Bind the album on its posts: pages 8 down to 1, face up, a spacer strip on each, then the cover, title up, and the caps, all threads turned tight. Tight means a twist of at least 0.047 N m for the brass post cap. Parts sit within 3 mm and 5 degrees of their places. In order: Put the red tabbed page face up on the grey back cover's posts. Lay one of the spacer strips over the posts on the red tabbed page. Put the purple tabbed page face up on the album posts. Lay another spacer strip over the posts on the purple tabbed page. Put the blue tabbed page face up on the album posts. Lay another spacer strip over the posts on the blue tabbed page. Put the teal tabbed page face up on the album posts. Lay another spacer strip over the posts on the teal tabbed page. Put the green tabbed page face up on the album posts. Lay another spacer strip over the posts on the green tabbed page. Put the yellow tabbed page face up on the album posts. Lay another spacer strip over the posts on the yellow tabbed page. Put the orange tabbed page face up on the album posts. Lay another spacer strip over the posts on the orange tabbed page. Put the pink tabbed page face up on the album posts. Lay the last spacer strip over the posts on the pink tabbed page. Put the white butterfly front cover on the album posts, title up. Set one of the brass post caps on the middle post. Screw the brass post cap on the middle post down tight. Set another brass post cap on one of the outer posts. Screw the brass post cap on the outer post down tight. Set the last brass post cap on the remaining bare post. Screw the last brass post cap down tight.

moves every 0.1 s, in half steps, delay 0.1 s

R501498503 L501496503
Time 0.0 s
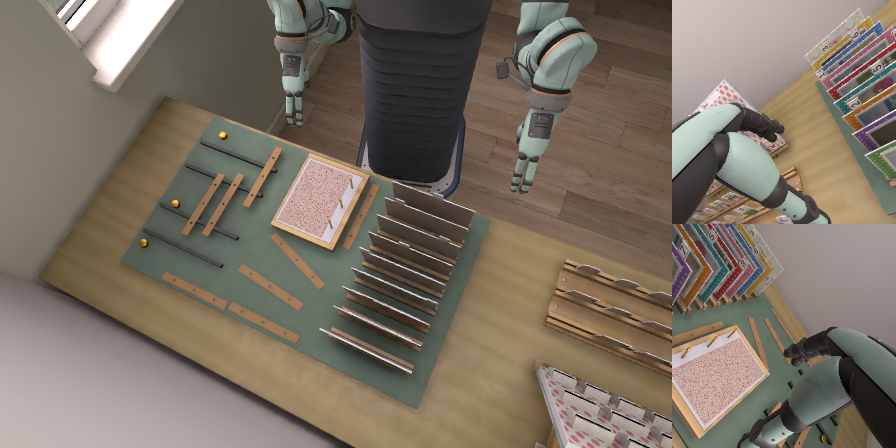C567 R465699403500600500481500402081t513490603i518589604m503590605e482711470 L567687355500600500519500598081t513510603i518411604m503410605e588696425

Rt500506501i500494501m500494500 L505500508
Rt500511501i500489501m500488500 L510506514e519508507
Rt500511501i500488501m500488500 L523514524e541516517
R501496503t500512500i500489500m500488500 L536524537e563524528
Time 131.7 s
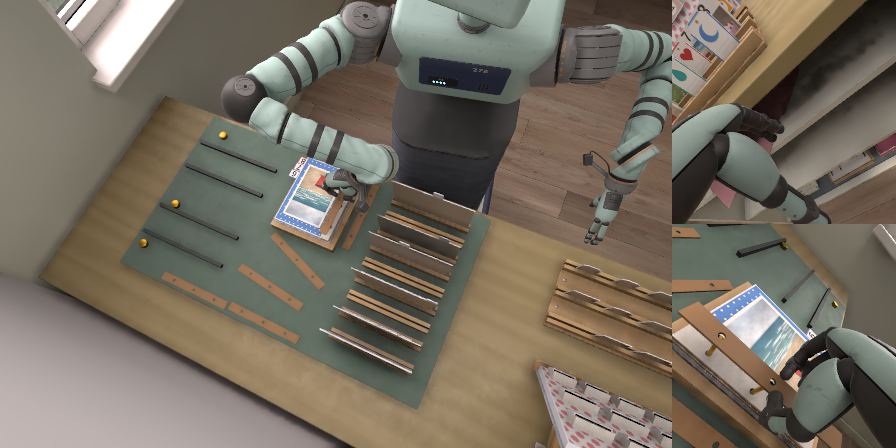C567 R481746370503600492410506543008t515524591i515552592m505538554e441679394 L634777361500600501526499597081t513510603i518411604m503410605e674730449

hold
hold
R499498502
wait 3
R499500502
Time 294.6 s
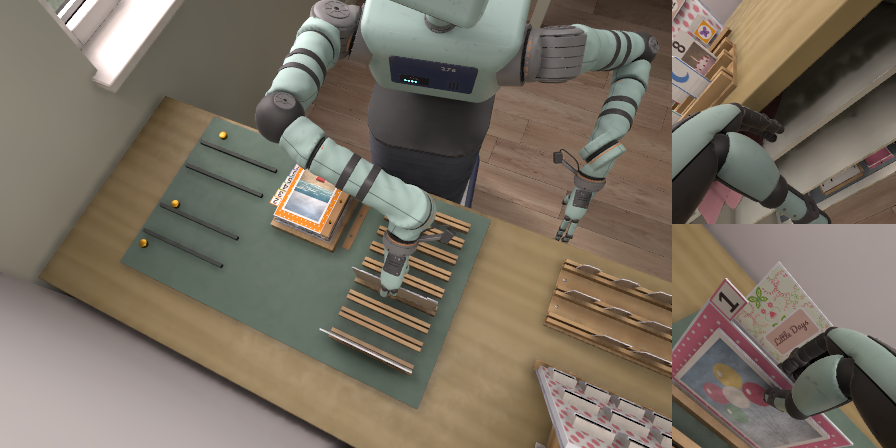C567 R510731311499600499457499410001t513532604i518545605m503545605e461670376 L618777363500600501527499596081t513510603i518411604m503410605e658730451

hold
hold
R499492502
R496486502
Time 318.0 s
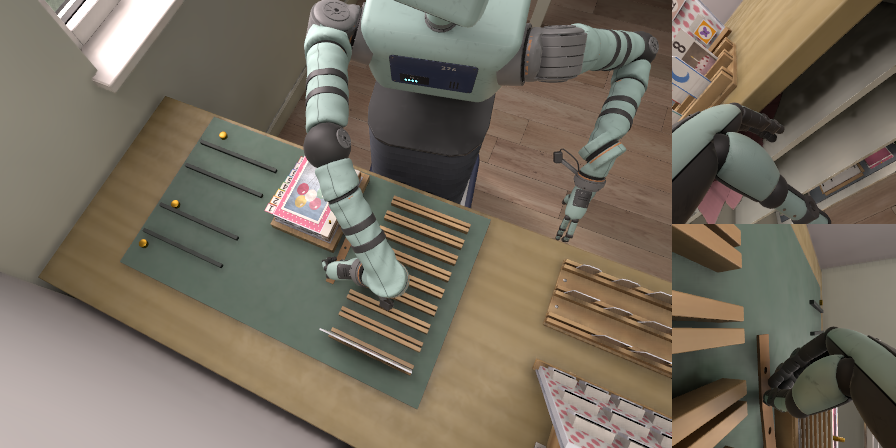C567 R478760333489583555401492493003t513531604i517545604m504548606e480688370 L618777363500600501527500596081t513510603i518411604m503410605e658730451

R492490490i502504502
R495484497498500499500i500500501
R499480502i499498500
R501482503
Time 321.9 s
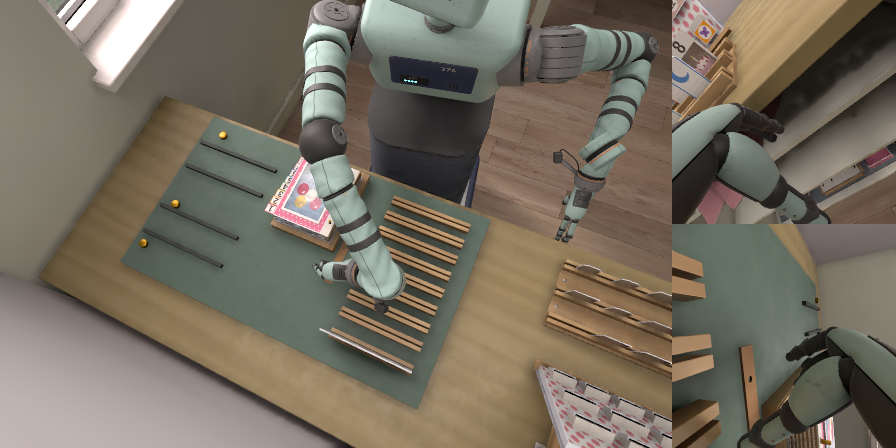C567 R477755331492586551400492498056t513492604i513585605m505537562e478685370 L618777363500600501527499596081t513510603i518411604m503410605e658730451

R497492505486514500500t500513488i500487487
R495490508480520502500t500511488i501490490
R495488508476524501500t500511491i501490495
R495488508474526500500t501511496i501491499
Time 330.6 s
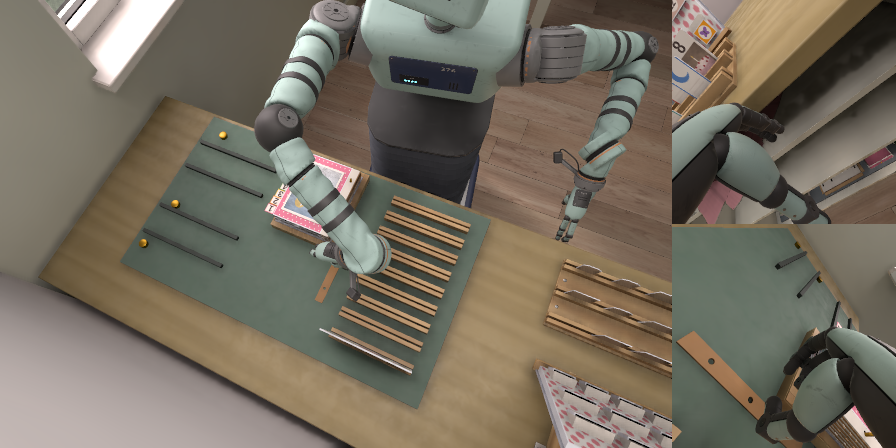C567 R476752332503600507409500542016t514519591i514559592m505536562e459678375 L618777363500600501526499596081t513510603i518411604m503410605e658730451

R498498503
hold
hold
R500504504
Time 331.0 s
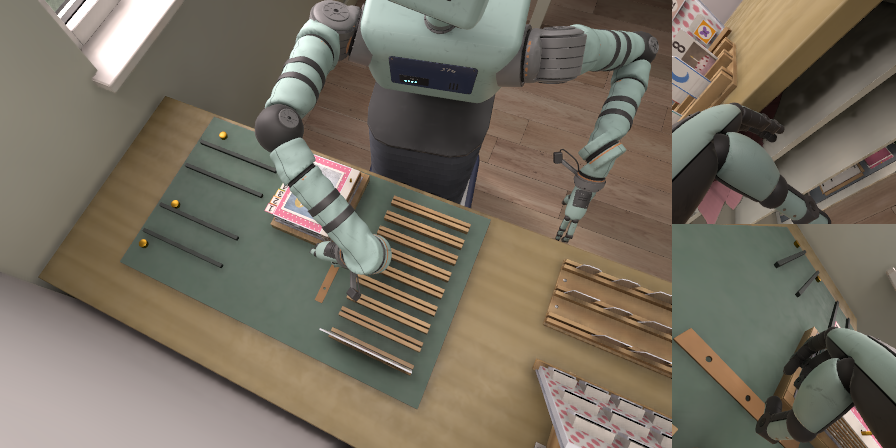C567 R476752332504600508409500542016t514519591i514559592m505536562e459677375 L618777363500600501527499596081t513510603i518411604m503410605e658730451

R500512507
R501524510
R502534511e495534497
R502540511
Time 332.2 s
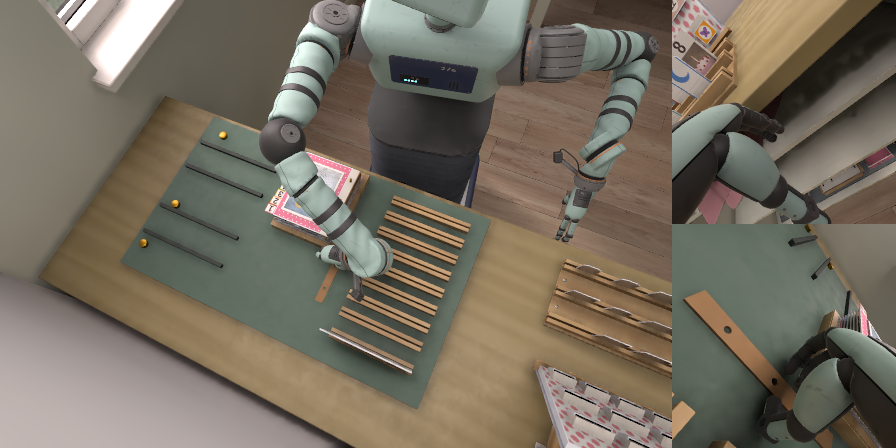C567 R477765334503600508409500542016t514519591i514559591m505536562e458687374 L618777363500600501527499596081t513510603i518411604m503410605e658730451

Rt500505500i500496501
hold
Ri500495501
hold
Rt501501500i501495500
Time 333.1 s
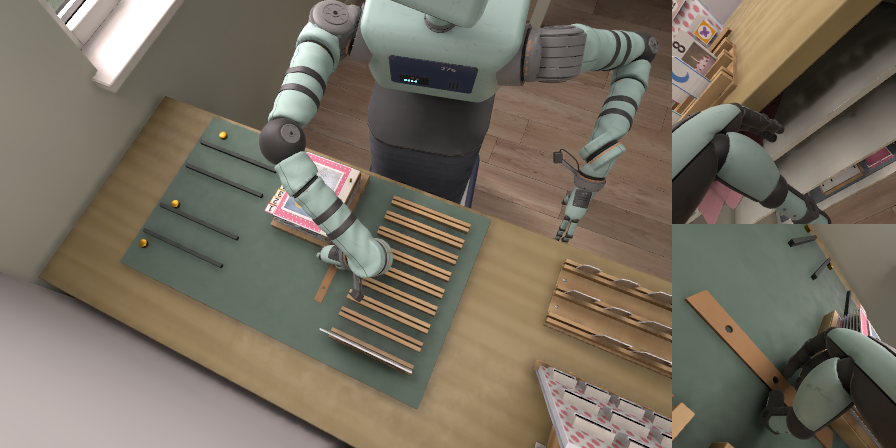C567 R477765334503600508409500543007t515525591i515555591m505536562e458687374 L618777363500600501527499596081t513510603i518411604m503410605e658730451

Rt500499499i500499499
Rt500502498i500497498m500500498
Rm500500497
Rt500503500i500497500
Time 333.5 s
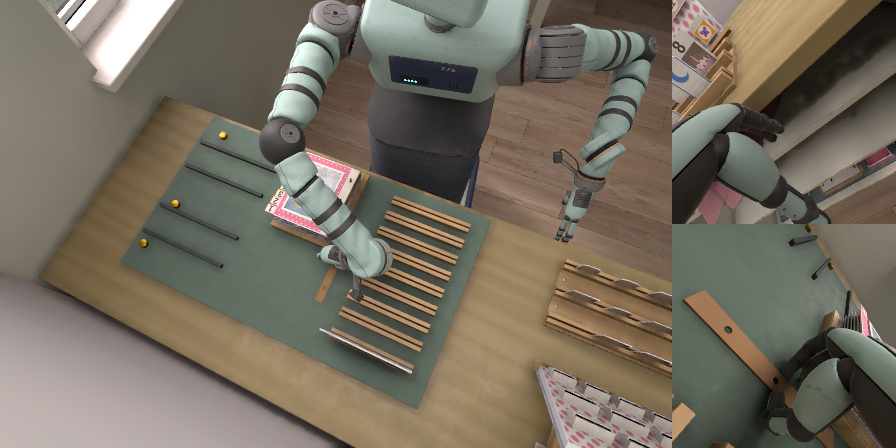C567 R477765334503600508409500542008t514525590i515553590m505536561e458688374 L618777363500600501526499596081t513510603i518411604m503410605e658730451

Rm500500497
Rm500500497
Rt501503499
Rm500500497
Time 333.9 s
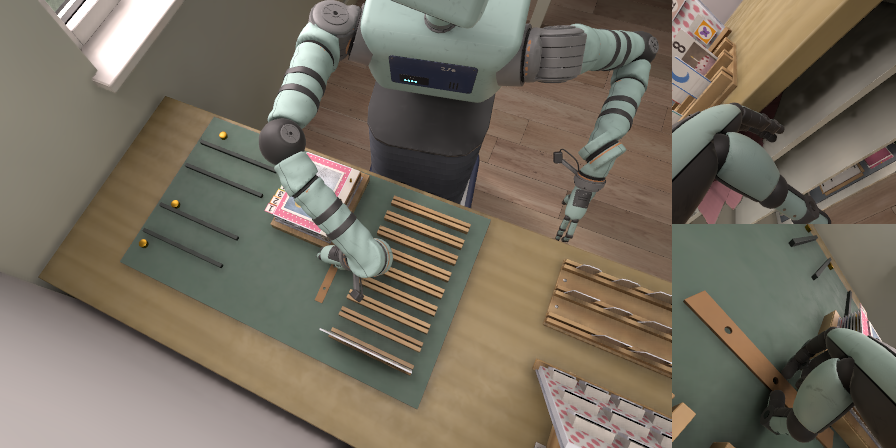C567 R477765334503600508409500542007t514525590i515553591m505536557e458687374 L618777363500600501527499596081t513510603i518411604m503410605e658730451

hold
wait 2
R499496502
R501484503
R500470504
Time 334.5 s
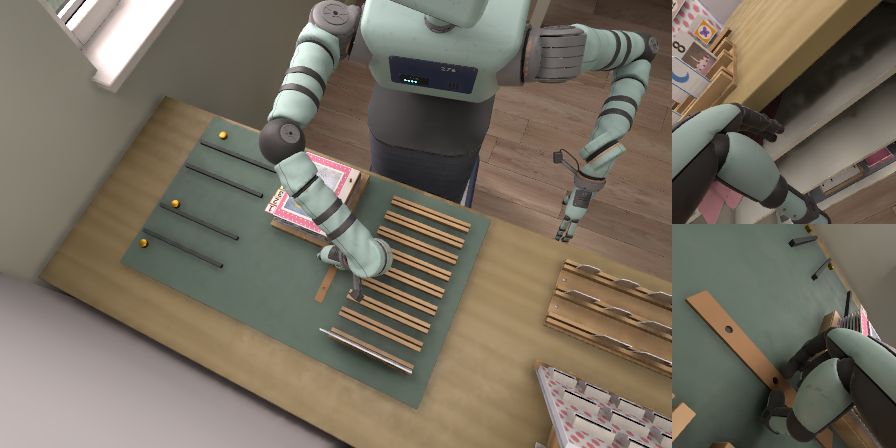C567 R477765334503600508409500542007t515525590i515553591m505536555e458687374 L618777363500600501526499596081t513510603i518411604m503410605e658730451

R497454508i501496498m500501499
R494440513
R491428530500502500500
R491426549497502501500
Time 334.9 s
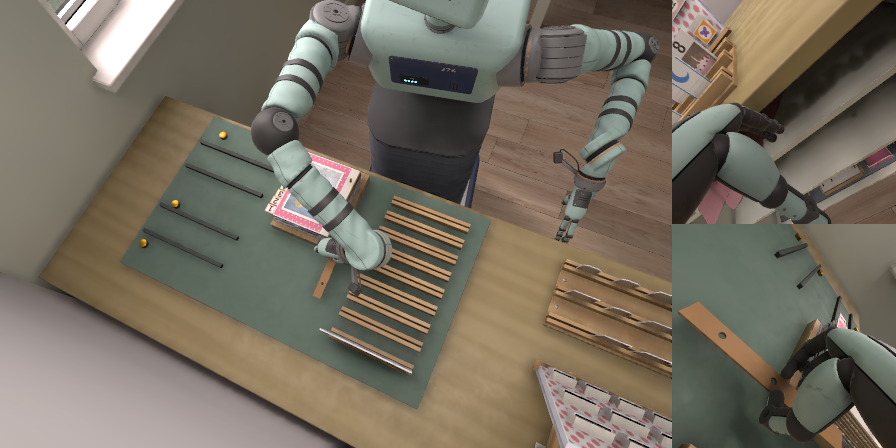C567 R476754336504600508409500542008t515525590i515553591m505537554e456680375 L618777363500600501527499596081t513510603i518411604m503410605e658730451

R496440571496500502500
R503458589496500502500
R510474601493500503500
R514484606492500505500e461496525
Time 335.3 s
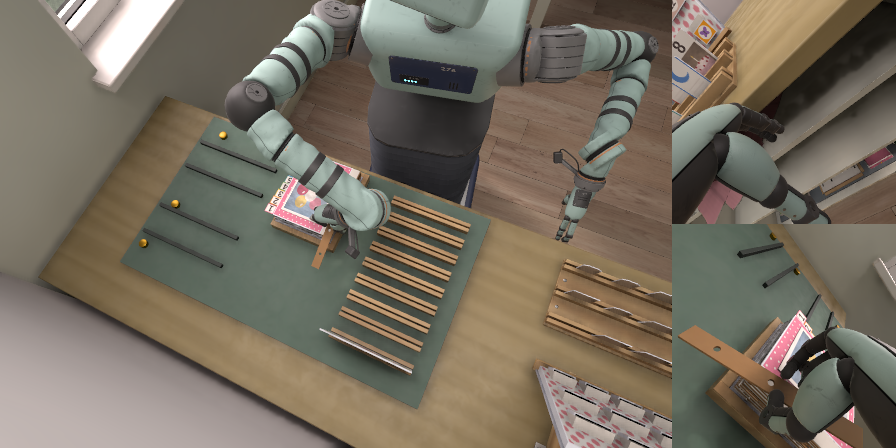C567 R476742352502600503409501542008t515525590i515553591m505537554e447669382 L618777363500600501527499596081t513510603i518411604m503410605e658730451

R512494593495500504500
R510502575496500502500
R506506546
R502508523
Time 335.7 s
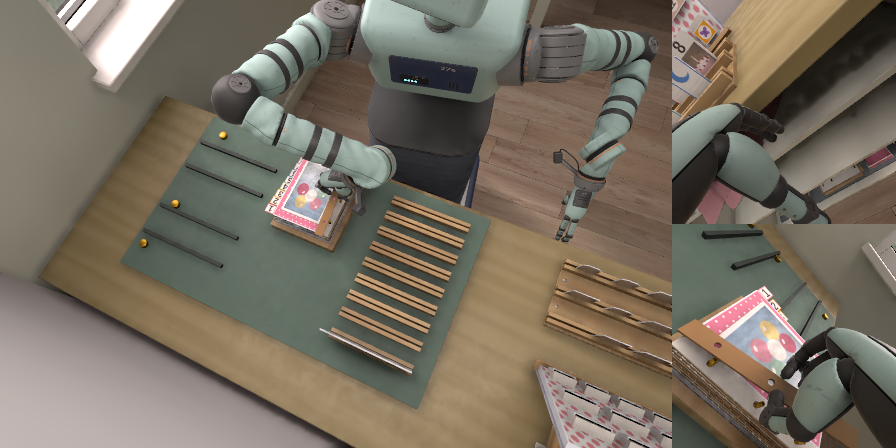C567 R479742370500600498409501542008t515525590i515553591m505537554e440669386 L618777363500600501527499596081t513510603i518411604m503410605e658730451

hold
hold
hold
hold
hold
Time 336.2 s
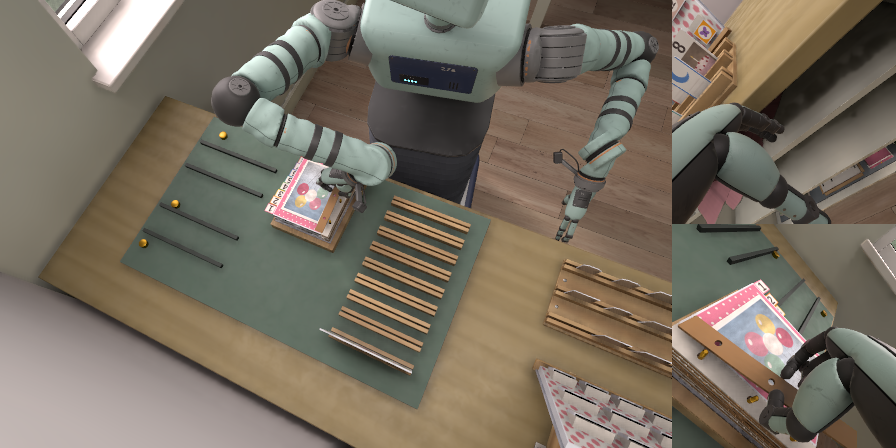C567 R479743372500600499409500542008t515525590i515553591m505537554e440670386 L618777363500600501527499596081t513510603i518411604m503410605e658730451

hold
R499500502
hold
R499498502
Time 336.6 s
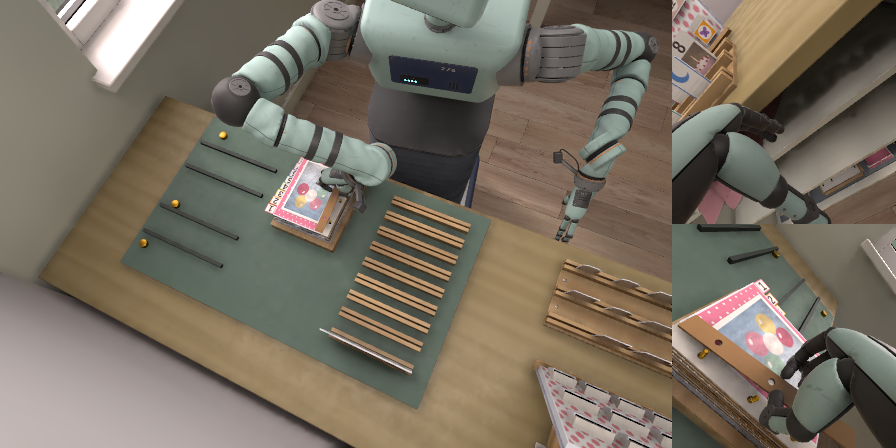C567 R479743371500600499409500542008t515525590i515553591m505537554e440670386 L618777363500600501527499596081t513510603i518411604m503410605e658730451

Rt499504499
R499496502497500501500
R499496502494500501500
R499498502492500502500
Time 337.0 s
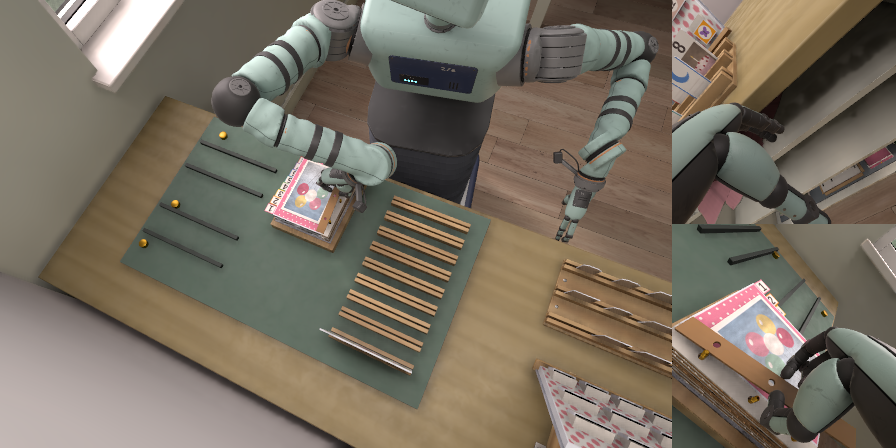C567 R479743371499600497409500542008t514525591i515553591m505537554e440670386 L618777363500600501527499596081t513510603i518411604m503410605e658730451

R500498504486500503500
R501498506481498504500
R501496506480498506500
R501496506480498506500
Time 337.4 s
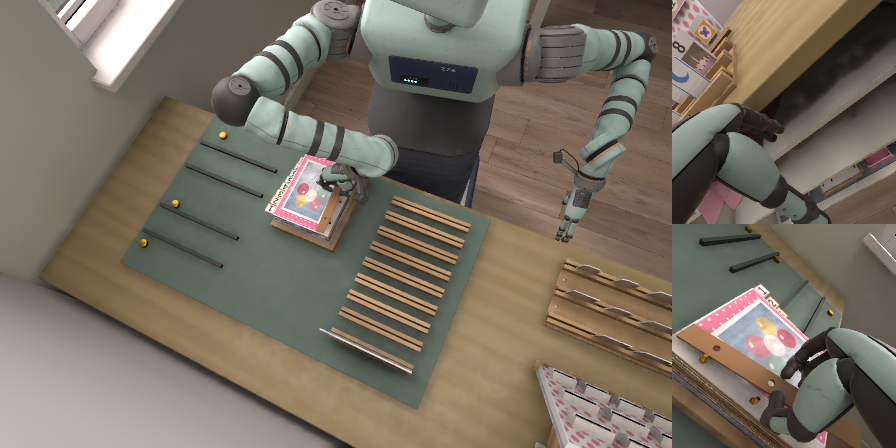C567 R479743371497599486409503541008t514525591i515553591m505537554e440670386 L618777363500600501527499596081t513510603i518411604m503410605e658730451

R500498504483498504500
R498498503489500502500
R499498502494500501500
hold
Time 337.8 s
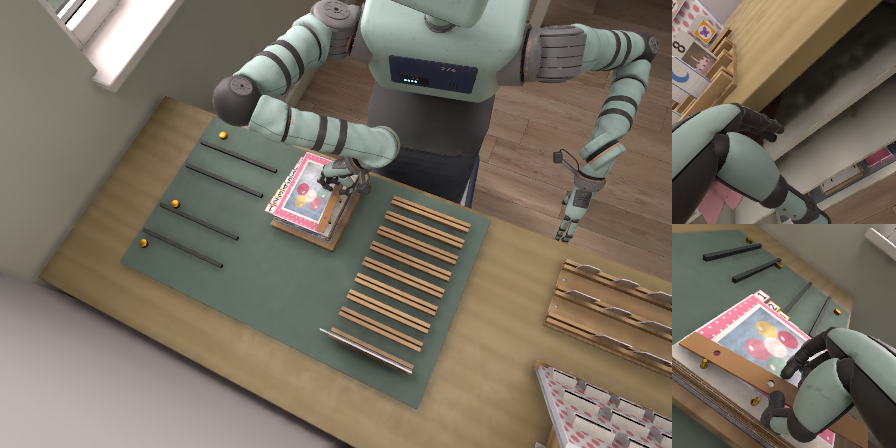C567 R479743371494597475409504540008t514525591i515553591m505537554e441670386 L618777363500600501526499596081t513510603i518411604m503410605e658730451

hold
hold
R501498503496500502500
R503500502491500504500
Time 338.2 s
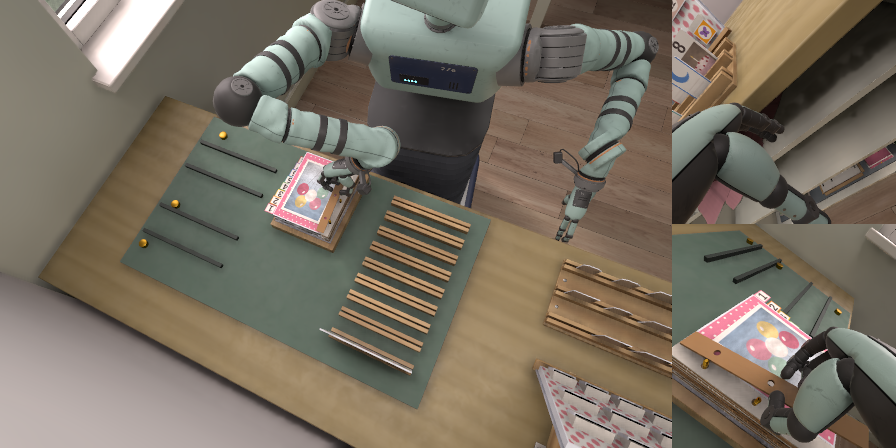C567 R479743371494597475408504540008t514525591i515553591m505537554e441670386 L618777363500600501527499596081t513510603i518411604m503410605e658730451

R507504500482500505500
R510506499477500507500
R510508499478500505500
R508506498482500505500
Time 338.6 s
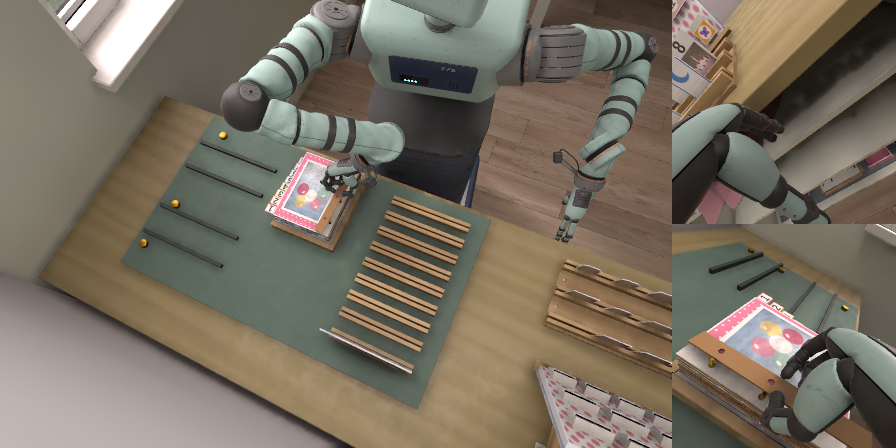C567 R481744370489592462408506539008t514525591i515553591m505537554e444670383 L618777363500600501526499596081t513510603i518411604m503410605e658730451

R504506500491500504500
R502506501
R499504502
R498504503
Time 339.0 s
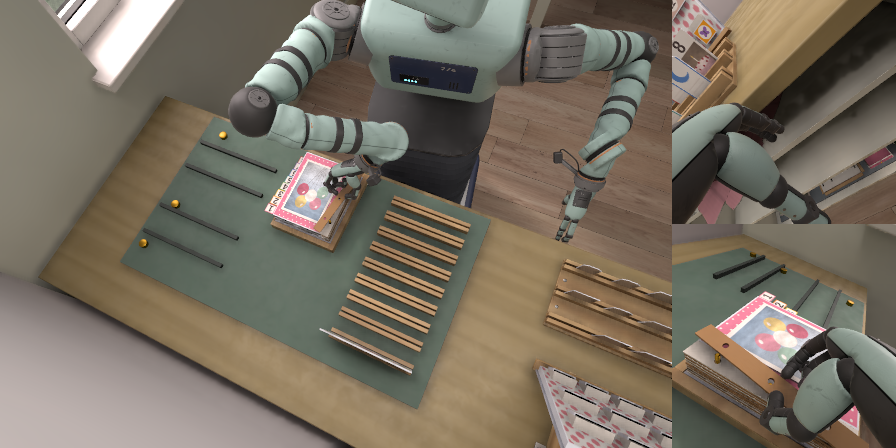C567 R482746370488589456408506539008t514524591i515553591m505537554e448672381 L618777363500600501527499596081t513510603i518411604m503410605e658730451

R498504503
R499504502500500500500
hold
hold
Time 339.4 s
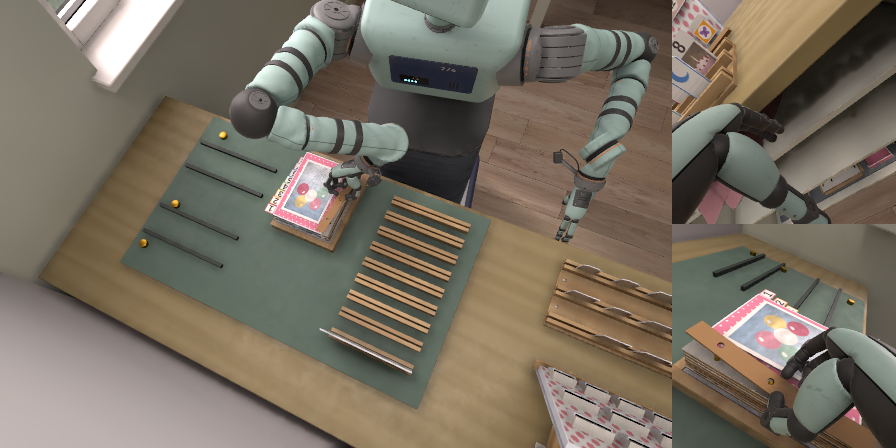C567 R482747370487589456408506539008t514524591i515552591m505537554e448673380 L618777363500600501526499596081t513510603i518411604m503410605e658730451

Rt501505497i500497500
hold
hold
R498496503
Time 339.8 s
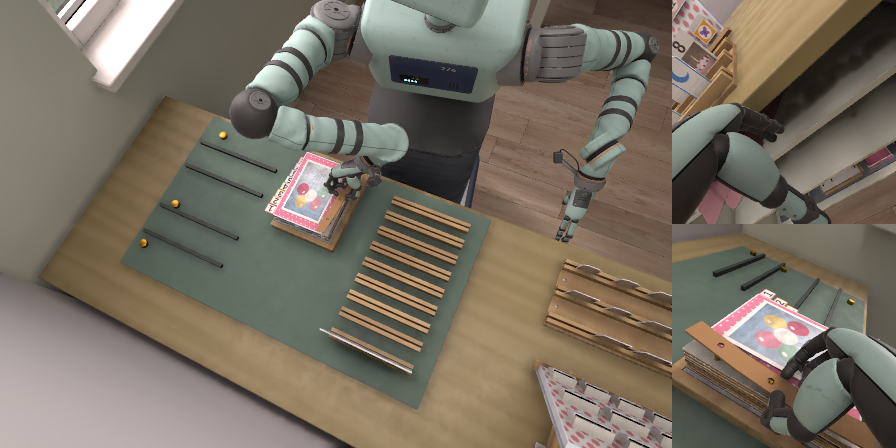C567 R482747370487589456408506539008t514525590i515553592m505537554e448673380 L618777363500600501527499596081t513510603i518411604m503410605e658730451

R498494503
R498490503t501503499
R499486502m500500501
R499482502
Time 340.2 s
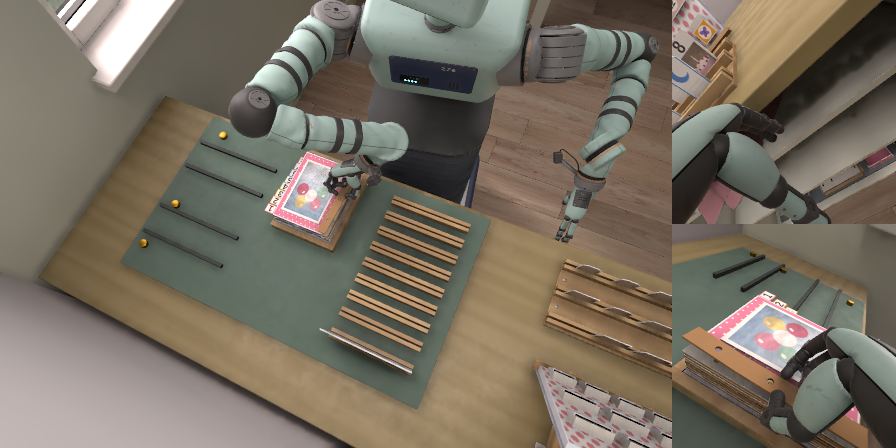C567 R482746370488589456408506539008t514525590i515553592m505537554e448672381 L618777363500600501527499596081t513510603i518411604m503410605e658730451

R499480502t500503499
R499480502
R499482502
R499484502
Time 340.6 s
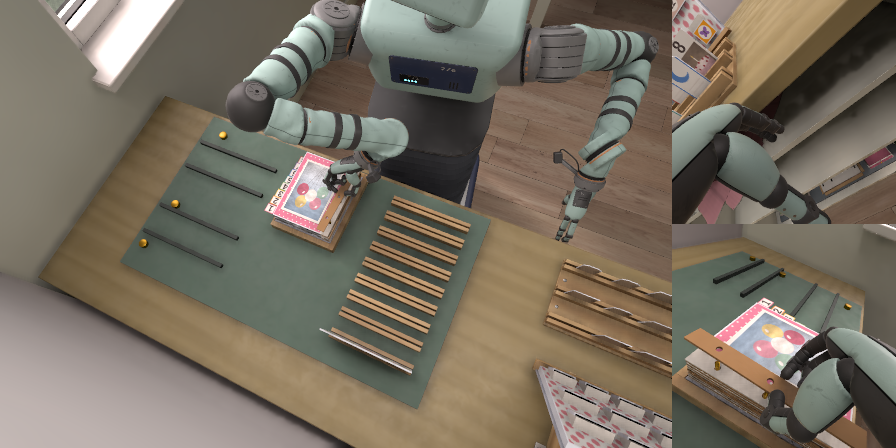C567 R482742370488589456408506539008t514525590i515553592m505537555e447669382 L618777363500600501526499596081t513510603i518411604m503410605e658730451

R499484502
R499488502
hold
R499496502
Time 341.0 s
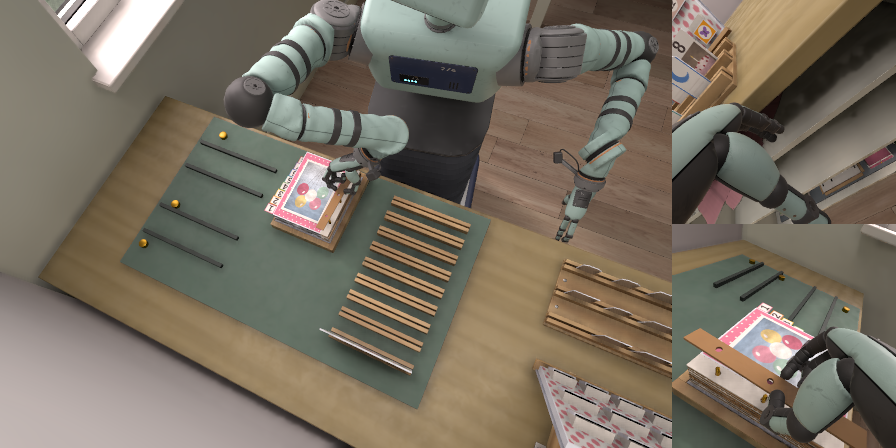C567 R482740370488589456408506539008t514525590i515553592m505537555e447667383 L618777363500600501527499596081t513510603i518411604m503410605e658730451

hold
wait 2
R498502503499500502500
R498506503501498503500
R501512503502496504500
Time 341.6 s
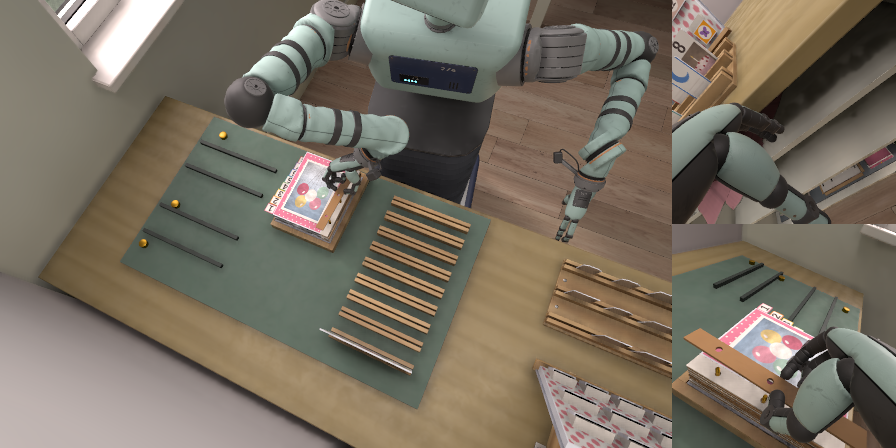C567 R482740370487589456408506539008t514525590i515553592m505537555e447667383 L618777363500600501527499596081t513510603i518411604m503410605e658730451

R501518503503494507500
R501518503503494507500
R500516504502496504500
R500512504502498501500
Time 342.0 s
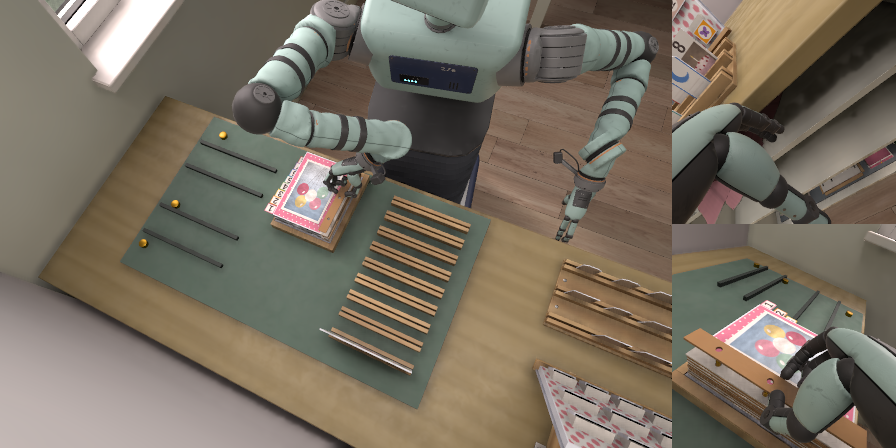C567 R482744370485589458407501536008t514525590i515553592m505537555e450669380 L618777363500600501527499596081t513510603i518411604m503410605e658730451

R499508502
R499504502
R499502502e494512498
R498502503e498508499
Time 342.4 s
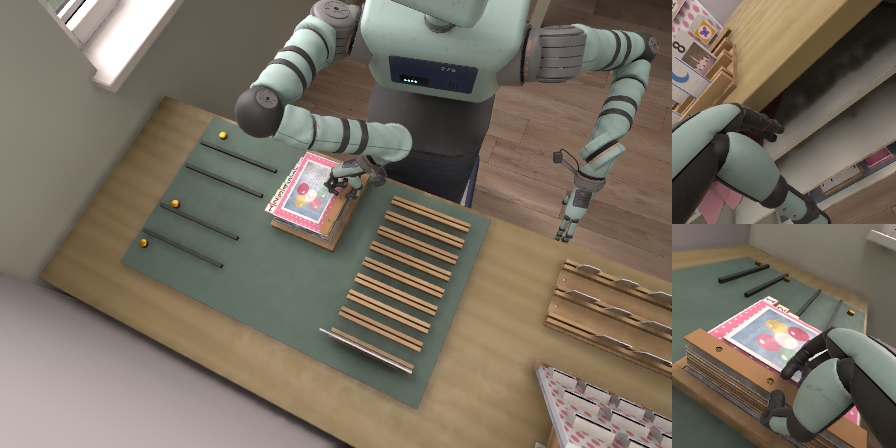C567 R482746370485589458406500535008t514525590i515553592m505537555e451671379 L618777363500600501527499596081t513510603i518411604m503410605e658730451

Re503502499
R499498502
hold
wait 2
R499500502i501496497
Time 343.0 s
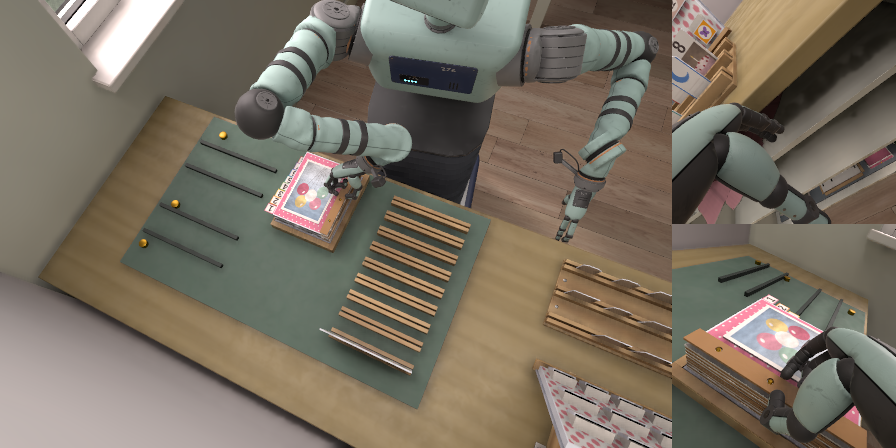C567 R482747370485590458406500535008t514525590i515553592m505537555e451671379 L618777363500600501527499596081t513510603i518411604m503410605e658730451

R501504503
R501504503
R499502502
R499502502
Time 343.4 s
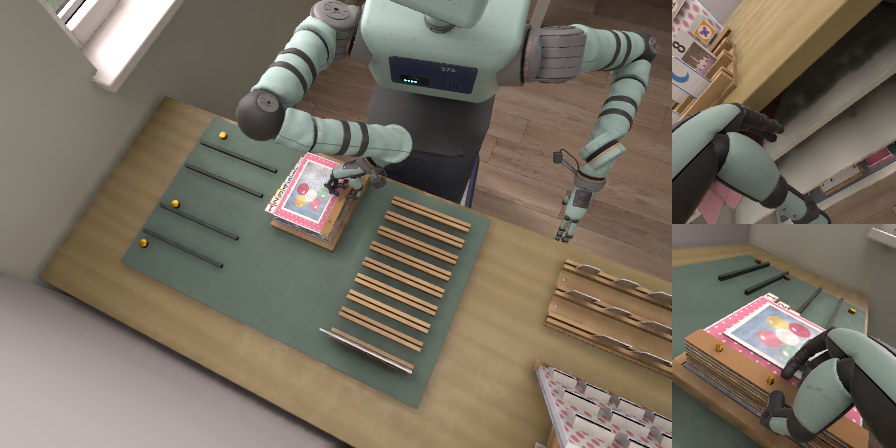C567 R482748370485590458406500535008t514525590i515553591m505537555e451672379 L618777363500600501527499596081t513510603i518411604m503410605e658730451

hold
hold
hold
R499496502
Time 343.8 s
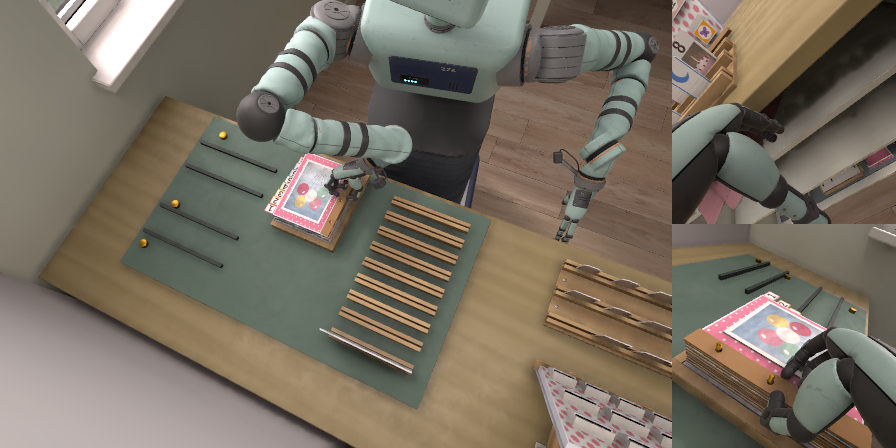C567 R482749370485590458406500535008t514525590i515553591m505537555e451673379 L618777363500600501527499596081t513510603i518411604m503410605e658730451

R499494502
R499492502
R499492502
R499492502
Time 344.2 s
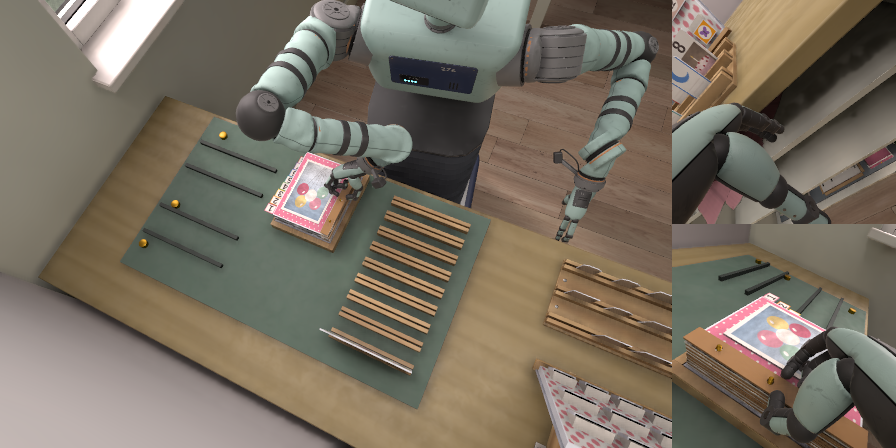C567 R482748370485590458406500535008t514525590i515553591m505537555e451672379 L618777363500600501527499596081t513510603i518411604m503410605e658730451

hold
R498496503
hold
hold
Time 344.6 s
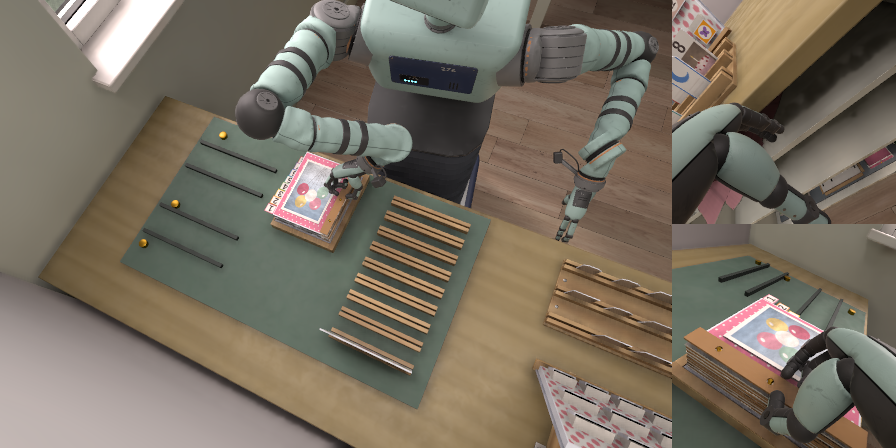C567 R482747370485589458406500535008t514525590i515553591m505537555e451672379 L618777363500600501527499596081t513510603i518411604m503410605e658730451

hold
R499498502500498500500
R499500502
R499502502
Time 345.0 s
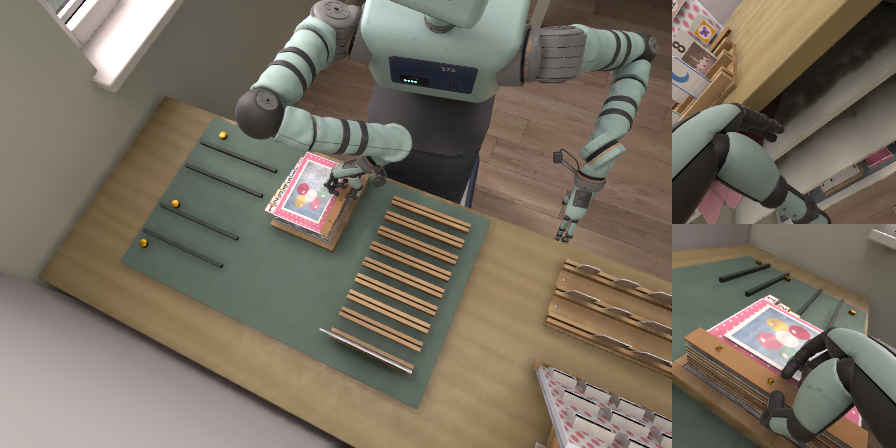C567 R482747370485590458406500534008t514525590i515553591m505537555e451671379 L618777363500600501527499596081t513510603i518411604m503410605e658730451

R499504502
R499504502
R498502503
hold
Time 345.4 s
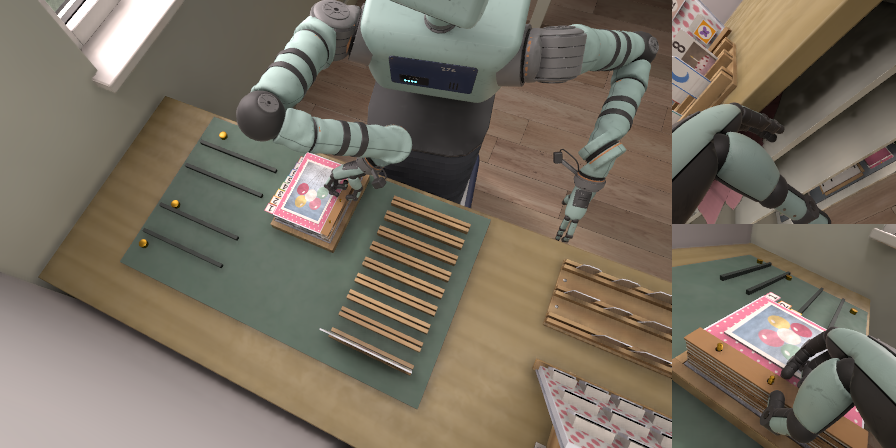C567 R482749370485590458406500534008t514525590i515553591m505537555e451672379 L618777363500600501527499596081t513510603i518411604m503410605e658730451

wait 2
Rt500502500i500498500
Rt500499500i500499500
Ri500501500
Rt500498500i500502500
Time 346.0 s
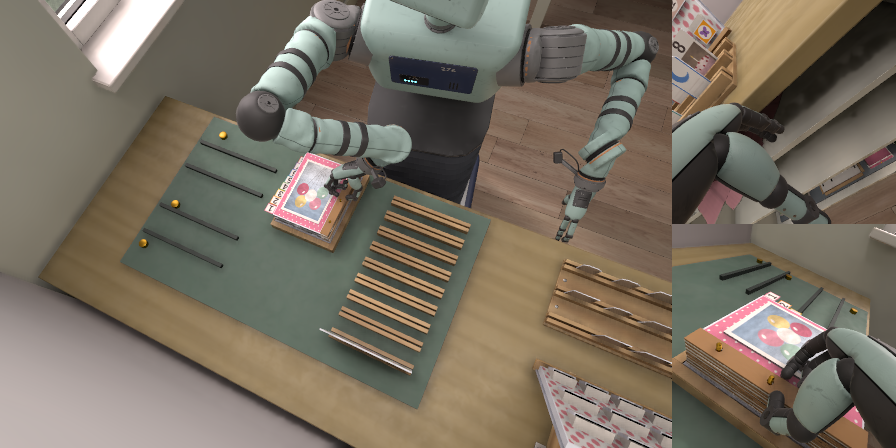C567 R482749370485590458406500534008t514524591i515552591m505537555e451673379 L618777363500600501527499596081t513510603i518411604m503410605e658730451

Rt500497500i500504500
Rt500495500i499506500m500499504
Rm500500505
Rt500498500m500500505
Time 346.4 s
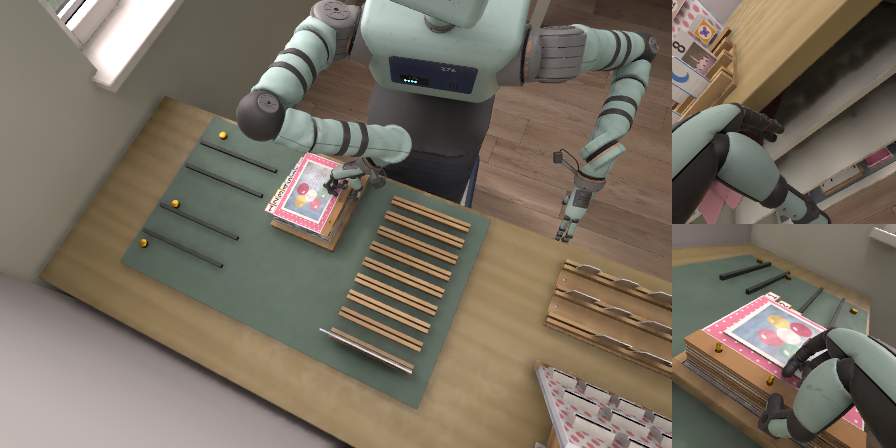C567 R482749370485590458406500534013t514521591i515556591m505537555e451673379 L618777363500600501527499596081t513510603i518411604m503410605e658730451

Rm500500504
hold
Rm500500502
hold
R499494502
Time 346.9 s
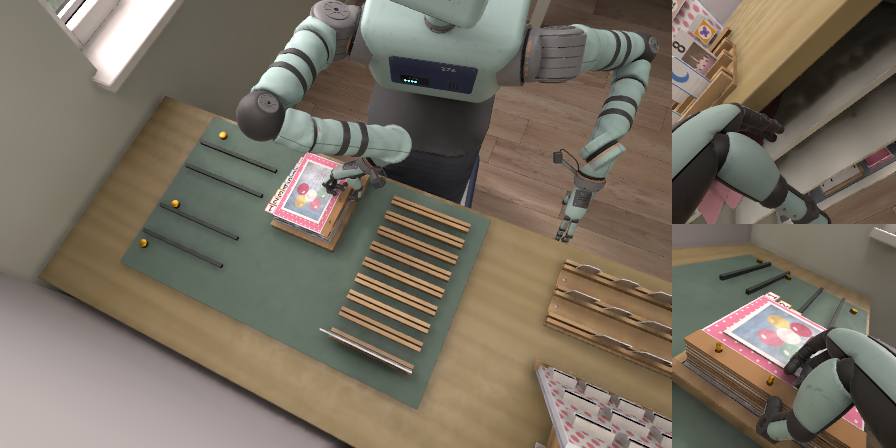C567 R482749370485590458406500534016t514519591i514559591m505537562e451673379 L618777363500600501527499596081t513510603i518411604m503410605e658730451

R499488502
R501480503
R501472503
R499470502
